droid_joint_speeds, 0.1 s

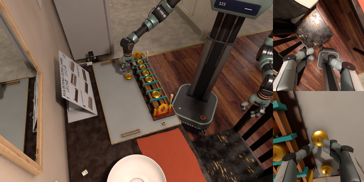R joints 8 37 61 39 -75 36, 419 -539 839, 0 1 -100, 59 -81 -1, 22, tips 0 -20 145, 12 19 147, -12 19 146. L joints 21 3 87 2 -108 94, 523 259 967, -1 1 -100, 8 -100 -1, 24, tips 0 21 145, 12 -20 147, -12 -20 146. Torso joints 875. Base. Camera 1272 -35 1800, -56 -29 -77, -46 89 0

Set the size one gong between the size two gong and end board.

[0.04, -0.03, -0.12, -0.01, 0.08, -0.03, 0.82, 0.000, 0.000, 0.000, 0.000, 0.000, 0.000, 0.000, 0.000, 0.000, 0.00, 0.00, 0.01, 0.00, 0.00, 0.00, 0.81, 0.000, 0.000, 0.000, 0.000, 0.000, 0.000, 0.000, 0.000, 0.000, 0.000, 0.000, 0.000, 0.00]
